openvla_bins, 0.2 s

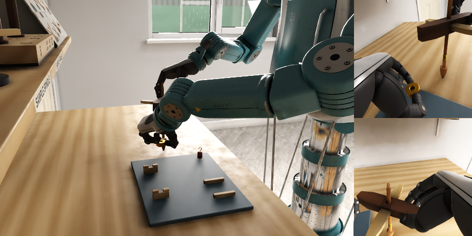R -28 -61 916, -21 92 -32, -94 -11 33, 19, tips 16 29 124, 24 63 126, 6 63 125. L -39 71 796, 21 68 70, 90 15 -42, 11, tips 18 -28 106, 17 -65 108, 6 -44 66. Base. Camera 388, 1 -95 -33

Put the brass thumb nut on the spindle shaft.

128 128 128 128 128 128 12 128 128 128 128 128 128 128 128 128 125 93 122 121 128 127 0 128 128 128 128 128 128 128 128 127 128 128 128
